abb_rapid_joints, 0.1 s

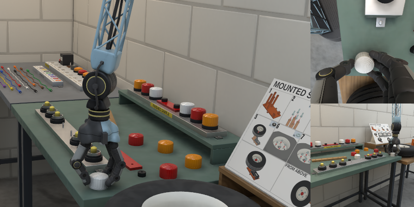R joints 54 80 -1 111 -5 -11 -32, 310 -374 881, -1 0 -100, 95 -30 -1, 49, tips 0 -31 174, 30 27 176, 0 40 179, -30 25 176. Torso joints 934. Camera -478 -1518 1448, 64 73 -24, 76 -65 5
MoveAbsJ [54.5,79.9,-1.4,111.3,-5.4,-11.0,-31.7], vmax, fine, tool0;
g_MoveTo 48.5;
Set_thumb [0.0,-31.3,174.0];
Set_index [30.3,26.9,176.4];
Set_middle [0.0,40.5,178.7];
Set_ring [-30.3,25.0,175.6];
Set_torso [933.7];

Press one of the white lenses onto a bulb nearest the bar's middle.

MoveAbsJ [54.4,79.0,-1.4,112.2,-5.5,-10.9,-31.6], vmax, fine, tool0;
g_MoveTo 33.7;
Set_thumb [0.0,-1.2,162.8];
Set_index [30.3,12.1,172.6];
Set_middle [0.0,7.3,169.7];
Set_ring [-30.3,13.4,172.9];
